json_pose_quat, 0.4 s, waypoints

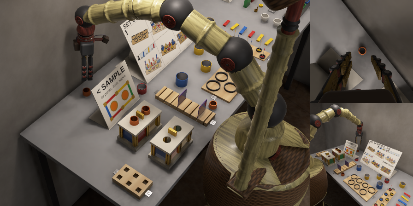R 779 167 141, 4 9 -100, 85 -53 -1, 54. Base. Camera -300 985 1398, 44 -52 -74, -75 -66 2
{"arm": {"position": [0.779, 0.167, 0.141], "rotation": [0.029, -0.874, -0.484, -0.040], "gripper": 0.054}, "base": [0.000, 0.000, 0.000]}

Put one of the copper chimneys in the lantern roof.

{"arm": {"position": [0.784, 0.170, 0.033], "rotation": [0.033, -0.863, -0.502, -0.048]}}
